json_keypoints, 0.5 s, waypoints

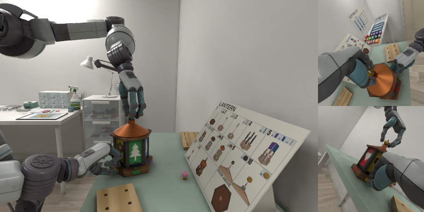R 542 -137 30, 47 48 -74, 52 53 67, 0, tips 21 44 153, 24 73 155, 9 54 93. L 597 -69 221, 0 0 -100, -61 79 0, 31, tips 22 -32 153, 33 -83 155, 9 -83 155. Base. Camera 657 -726 371, 7 98 -18, 100 -7 2
{"right": {"points": [485.2, -194.2, 119.4, 536.6, -142.2, 23.8, 547.0, -131.6, 37.2], "thumb": [21.2, 43.9, 153.3], "index": [24.0, 72.7, 154.8], "middle": [8.8, 54.4, 93.0]}, "left": {"points": [597.2, -69.2, 341.0, 581.3, -49.0, 221.1, 612.0, -89.2, 220.9], "thumb": [21.6, -32.4, 153.3], "index": [33.3, -83.3, 155.0], "middle": [9.1, -83.5, 154.7]}, "base": [0.0, 0.0, 0.000]}

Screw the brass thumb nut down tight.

{"right": {"points": [485.6, -194.4, 116.4, 536.7, -142.8, 20.3, 547.1, -132.2, 33.6], "index": [24.1, 68.0, 153.5], "middle": [8.9, 54.5, 93.1]}, "left": {"points": [596.9, -70.2, 341.0, 572.4, -70.3, 220.8, 623.0, -70.8, 221.2], "thumb": [21.7, -32.2, 153.3], "middle": [9.0, -83.4, 154.7]}, "base": [0.0, -0.2, 0.000]}
